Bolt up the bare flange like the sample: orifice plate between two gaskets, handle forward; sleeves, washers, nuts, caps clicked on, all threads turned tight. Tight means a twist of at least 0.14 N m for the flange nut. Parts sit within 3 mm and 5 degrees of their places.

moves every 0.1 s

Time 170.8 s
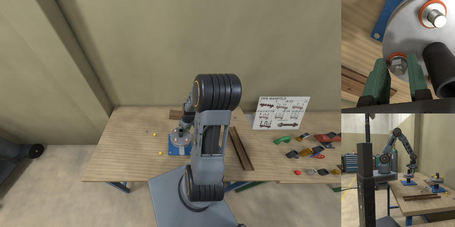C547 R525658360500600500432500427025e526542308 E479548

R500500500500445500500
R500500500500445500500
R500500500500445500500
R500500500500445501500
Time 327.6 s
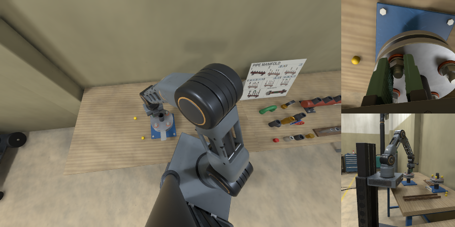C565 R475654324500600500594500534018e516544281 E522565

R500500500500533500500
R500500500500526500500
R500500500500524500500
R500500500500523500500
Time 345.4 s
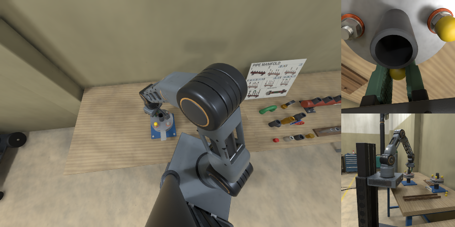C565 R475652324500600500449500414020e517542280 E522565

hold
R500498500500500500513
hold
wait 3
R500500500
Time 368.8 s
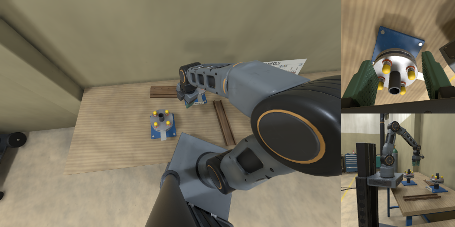C565 R517626329500600500559500420060e542530263 E522565

hold
hold
hold
hold
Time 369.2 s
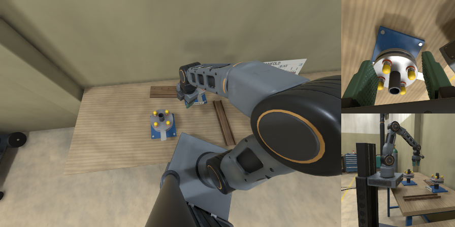C565 R517626329500600500559500420060e542530263 E522565

hold
hold
hold
hold
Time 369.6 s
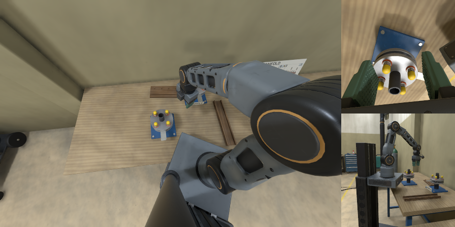C565 R517626329500600500559500420060e542530263 E522565

done
